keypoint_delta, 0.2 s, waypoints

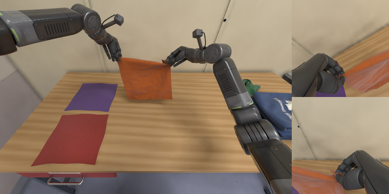R 112 295 567, -75 64 15, 9 -12 99, 0, tips 15 44 123, 21 55 126, 4 53 125, -13 49 122, -27 51 109. L -135 281 566, 21 98 -2, -4 -1 -100, 0, tips 15 -45 122, 22 -57 125, 4 -53 123, -13 -52 122, -28 -53 109. Base. Head 0 41. Camera 1397, 0 69 73, 100 0 0

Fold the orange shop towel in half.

R498500514504503496504505496t502513495i499489496m501498499r500501500l500501500 L501500510498500504498500504t502486493i499510496m500502499r500500500l500500500 B500500500
